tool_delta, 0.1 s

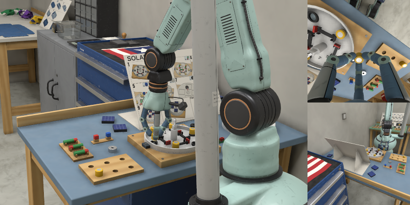R 30 560 1258, -1 100 -1, -85 -1 -53, 18, tips 0 -16 146, 15 9 146, -15 9 146. Base. Camera 655, 1 34 94, 100 -4 0

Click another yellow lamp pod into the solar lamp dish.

R508448494501500500485t500511495i486492492m513492493
